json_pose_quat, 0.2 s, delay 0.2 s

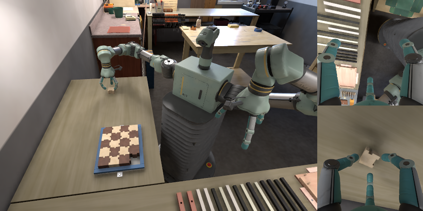R 288 -536 56, 0 0 -100, 73 69 0, 62, tips 0 -39 147, 34 20 147, -34 19 147. L 317 310 291, 0 0 -100, 0 -100 0, 142, tips 0 82 147, 71 -41 147, -71 -41 147. Base. Camera 802 347 703, -58 -49 -64, -66 75 3
{"right": {"position": [0.288, -0.536, 0.056], "rotation": [0.002, -0.396, -0.918, 0.000], "gripper": 0.062, "thumb": [0.000, -0.039, 0.147], "index": [0.034, 0.020, 0.147], "middle": [-0.034, 0.019, 0.147]}, "left": {"position": [0.317, 0.310, 0.291], "rotation": [0.001, -1.000, 0.000, 0.001], "gripper": 0.142, "thumb": [0.000, 0.082, 0.147], "index": [0.071, -0.041, 0.147], "middle": [-0.071, -0.041, 0.147]}, "base": [0.000, 0.000, 0.000]}

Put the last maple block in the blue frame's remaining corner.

{"right": {"position": [0.288, -0.536, 0.037], "rotation": [0.002, -0.392, -0.920, 0.000]}, "left": {"position": [0.318, 0.310, 0.291], "rotation": [0.000, -1.000, 0.000, 0.001]}}
